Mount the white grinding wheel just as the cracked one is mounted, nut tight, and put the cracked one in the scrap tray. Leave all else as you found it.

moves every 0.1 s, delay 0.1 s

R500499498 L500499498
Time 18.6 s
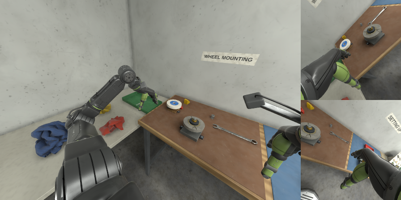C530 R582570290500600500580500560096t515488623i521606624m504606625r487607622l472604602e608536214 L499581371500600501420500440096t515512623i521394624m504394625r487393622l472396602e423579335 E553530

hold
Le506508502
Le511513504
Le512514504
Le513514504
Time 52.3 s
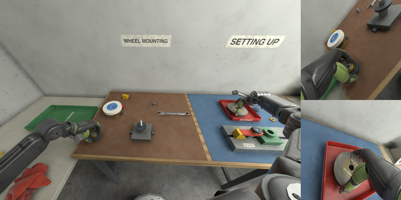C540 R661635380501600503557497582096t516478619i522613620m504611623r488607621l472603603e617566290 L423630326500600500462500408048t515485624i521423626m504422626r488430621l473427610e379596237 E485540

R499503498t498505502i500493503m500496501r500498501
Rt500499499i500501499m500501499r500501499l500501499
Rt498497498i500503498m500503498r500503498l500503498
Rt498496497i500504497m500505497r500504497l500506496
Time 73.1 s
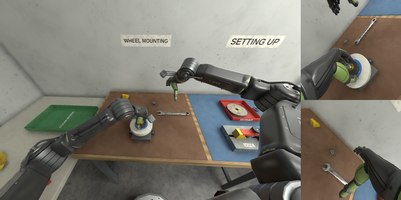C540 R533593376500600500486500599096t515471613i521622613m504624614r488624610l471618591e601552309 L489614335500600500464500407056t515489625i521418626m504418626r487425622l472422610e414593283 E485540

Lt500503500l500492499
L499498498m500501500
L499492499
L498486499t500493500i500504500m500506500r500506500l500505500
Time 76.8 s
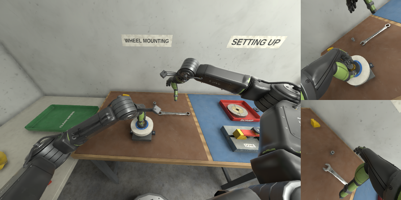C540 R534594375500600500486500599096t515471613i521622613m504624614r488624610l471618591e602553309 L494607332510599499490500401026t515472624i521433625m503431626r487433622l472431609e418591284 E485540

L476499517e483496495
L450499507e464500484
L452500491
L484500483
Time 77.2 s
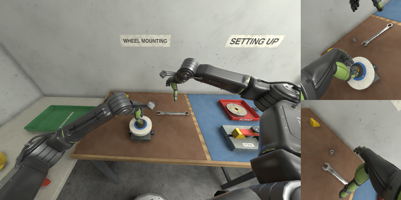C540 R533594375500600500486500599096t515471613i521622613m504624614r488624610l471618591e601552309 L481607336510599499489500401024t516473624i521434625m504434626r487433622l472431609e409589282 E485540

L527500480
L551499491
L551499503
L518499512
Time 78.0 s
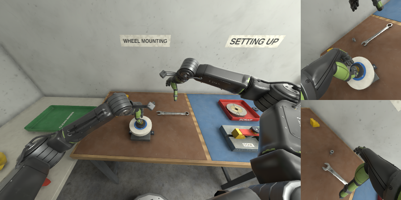C540 R533594375500600500486500599096t515471613i521622613m504624614r488624610l471618591e601553309 L481608336510599499489500401024t516473624i521434625m504434626r487433622l472431609e409589282 E485540

L527500480
L551499490
L551499502
L518499511
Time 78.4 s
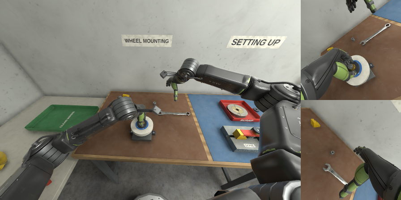C540 R534594375500600500486500599096t515471613i521622613m504624614r488624610l471618591e602553309 L494608332511599499490500401025t514472624i521433625m503431626r487433622l472431609e417590284 E485540

L476499517
L450499507e463499484
L452499492e462500481
L484499484
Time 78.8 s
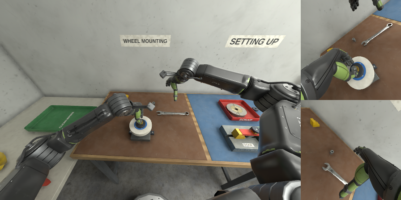C540 R533594375500600500486500599096t515471613i521622613m504624614r488624610l471618591e600553309 L483608337510599499489500401025t517474625i521434625m504434626r487433622l472431609e413589284 E485540

L527499481
L550499491
L551499502
L518500511
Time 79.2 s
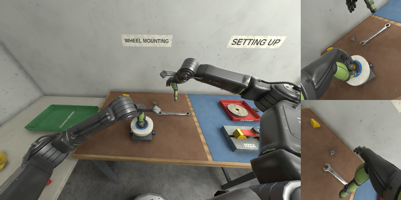C540 R534594375500600500486500599096t515471613i521622613m504624614r488624610l471618591e602553309 L494608333511599499489500401025t515472624i521433625m503432626r487433622l472431609e417590285 E485540

L476499516
L450499507
L449499494e460501479
L465499494e473498486
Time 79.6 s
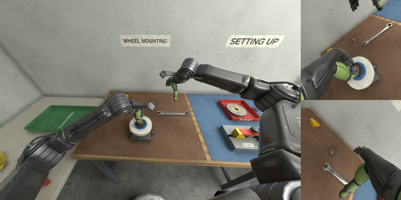C540 R533594375500600500486500599096t515471613i521622613m504624614r488624610l471618591e600553309 L483608337510599499489500401025t518474625i521434625m504434626r487433622l472431609e413590284 E485540

L489499496
hold
hold
hold
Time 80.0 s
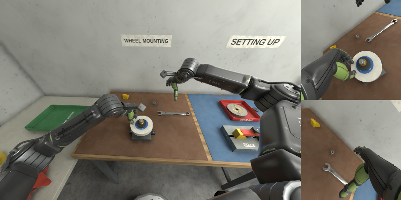C540 R533594375500600500486500599096t515471613i521622613m504624614r488624610l471618591e601553309 L478608336510599499489500401023t515472624i521434625m504434626r487433622l472431609e406589280 E485540

hold
hold
hold
L518499489500505500500
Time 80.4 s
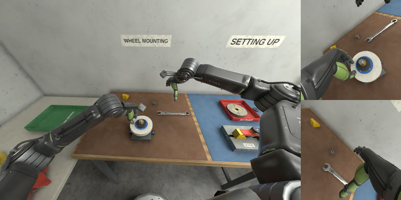C540 R533594375500600500486500599096t515471613i521622613m504624614r488624610l471618591e601553309 L478608336510599499489500401023t515472624i521434625m504434626r487433622l472431609e407589280 E485540

L538499482500511500500
L548499487500514500500
L548500494500515499500
L522501506500516499500
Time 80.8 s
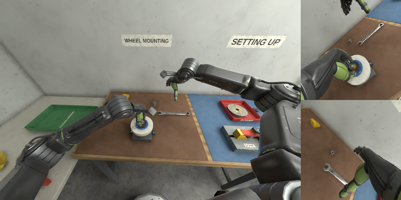C540 R534594375500600500486500599096t515471613i521622613m504624614r488624610l471618591e602552308 L493608332510599497475500403026t514472624i521433625m503430627r487433622l472431609e414589283 E485540

L482500521500514500500t501500500
L456499520500513499500
L452499509500513499500
L475501491500512500500t493500500
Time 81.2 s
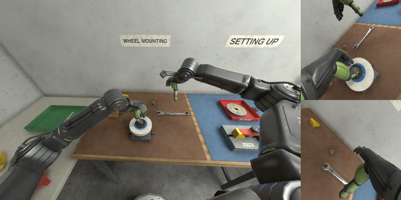C540 R533594376500600500486500599096t515471613i521622613m504624614r488624610l471618591e600553309 L485607338509599496455500411025t522474625i521434625m504434626r487433622l472431609e410588283 E485540

L514501473500513499500t496499500
L539499470500513500500
L547499475499514500500t499500500
L530499496499516499500i500508499
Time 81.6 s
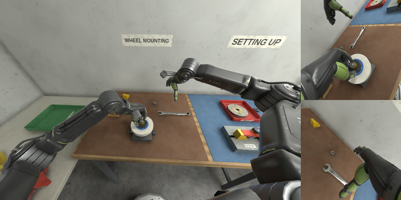C540 R534594375500600500486500599096t515471613i521622613m504624614r488624610l471618591e603552307 L491608331507600495440500420025t515472624i521432625m500432626r487433622l472431609e411588281 E485540

L508499516499517499500
L473498532500513500500i500501500
L459500528500512499500i500499500
L465502519500507500500t493498500
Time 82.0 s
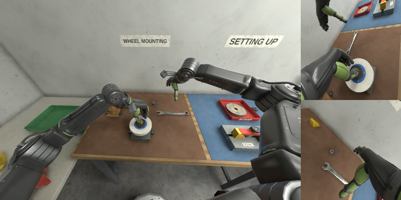C540 R533593376499600500486499599096t515471613i521622613m504624614r488624610l471618591e600553310 L487607340506600493425500434024t521474625i521435625m504434626r487433622l472431609e409587285 E485540

L486502507t496499500
Lt499499500
hold
L502498496
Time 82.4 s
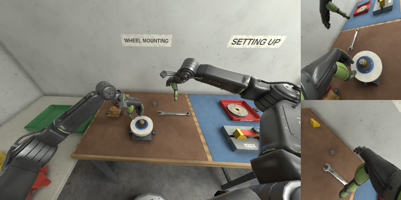C540 R534594375500600500486500599096t515471613i521622613m504624614r488624610l471618591e602552308 L482608342506599491422500437023t515472624i521434625m504434626r487433622l472431609e409585282 E485540

hold
hold
hold
L498500500
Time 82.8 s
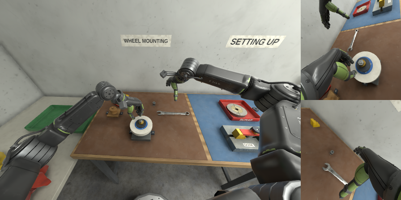C540 R533594375500600500486500599096t515471613i521622613m504624614r488624610l471618591e601552309 L482608342506599492422500437023t515472624i521434625m504434626r487433622l472431609e408585283 E485540

hold
hold
hold
L499499499
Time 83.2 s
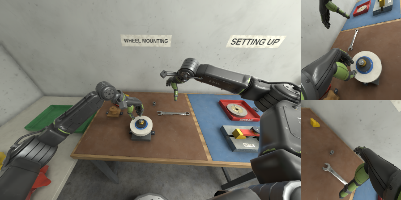C540 R533594375500600500486500599096t515471613i521622613m504624614r488624610l471618591e601553309 L482608342506599492422500437023t515472624i521434625m504434626r487433622l472431609e408586283 E485540

hold
L499493499501499500500t500512500i500488500m500488500r500489500l500488500
L498483498501497501500t500524500i500476500m500481500r500477500l499477499
L490473495502494502500e491484501
L477466491503492502500m500486500l500489498e482481496
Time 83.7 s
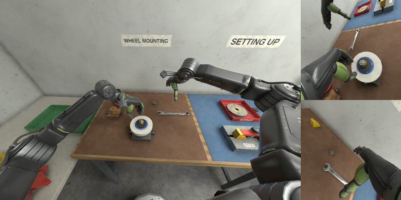C540 R533594375500600500486500599096t515471613i521622613m504624614r488624610l471618591e601553309 L481604342505600493424499435053t515487625i521418626m504421626r487418622l472414610e407582283 E485540

L465467488503490502500e475483489
L456472486502490503500
L456479485502491503500
L461483487502492502500
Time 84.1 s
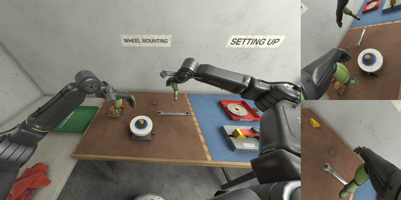C540 R533594375500600500486500599096t515471613i521622613m504624614r488624610l471618591e601553309 L465591338502600498434500425071t515496624i521410625m504411626r487411622l472409608e395576276 E485540

L470486490501494502500
L479490492501496501500
L488494495
hold
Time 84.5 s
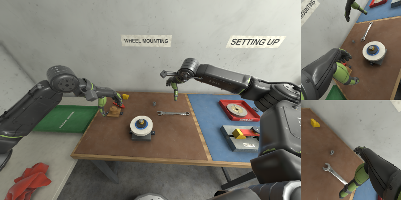C540 R534594376500600500486500599096t515471613i521622613m504624614r488624610l471618591e602553309 L454586334500600500441500419071t515496624i521410625m504411626r487411622l472409608e389574271 E485540

hold
L500499499
hold
hold
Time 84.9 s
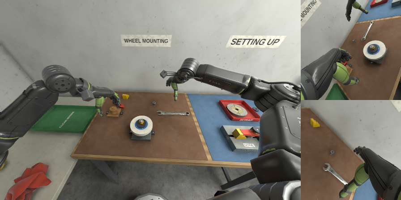C540 R534594375500600500486500599096t515471613i521622613m504624614r488624610l471618591e601553309 L453586334500600500441500420071t515496624i521410625m504411626r487411622l472409608e389574271 E485540

hold
L501498498
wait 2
L500499498
hold
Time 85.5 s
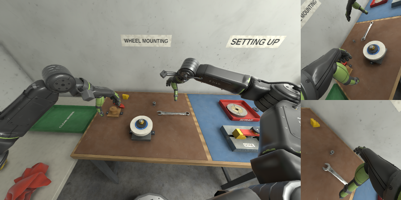C540 R534594376500600500486500599096t515471613i521622613m504624614r488624610l471618591e601553309 L454586334500600500441500420071t515496624i521410625m504411626r487411622l472409608e389574271 E485540

hold
hold
hold
hold
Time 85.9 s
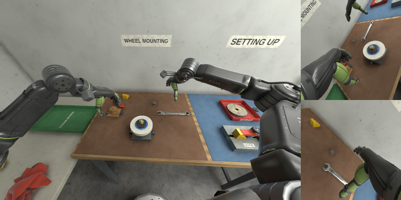C540 R534594376500600500486500599096t515471613i521622613m504624614r488624610l471618591e601553309 L454586334500600500441500420071t515496624i521410625m504411626r487411622l472409608e389574271 E485540

hold
hold
hold
hold
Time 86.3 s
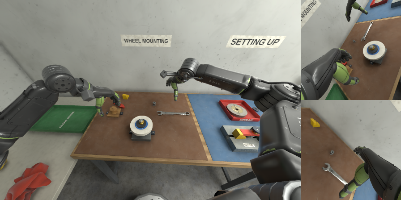C540 R534594376500600500486500599096t515471613i521622613m504624614r488624610l471618591e601553309 L454586334500600500441500420071t515496624i521410625m504411626r487411622l472409608e389574271 E485540

done
